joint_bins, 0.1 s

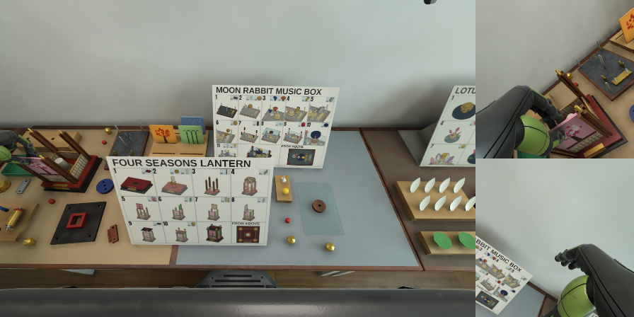R joints 116 49 -74 82 82 -97 32, 530 -289 572, -1 0 -100, 100 0 -1, 96, tips 15 -12 123, 21 106 124, 4 106 125, -13 107 122, -28 104 102. L joints 69 86 -91 67 124 -35 -42, 446 629 179, 6 0 -100, -100 7 -6, 4, tips 15 -37 124, 24 -56 125, 6 -57 125, -10 -42 56, -22 -42 51. Torso joints 475. Base. Head 0 55. Camera 95 2 682, 57 0 -82, 0 -100 0

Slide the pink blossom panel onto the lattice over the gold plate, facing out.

128 128 128 128 128 128 128 255 128 128 128 128 128 128 128 128 128 128 128 128 128 128 128 128 128 128 128 128 128 128 49 128 130 128 128 126 128 128 126 128 128 128 129 128 128 129 128 128 128 128 128 128
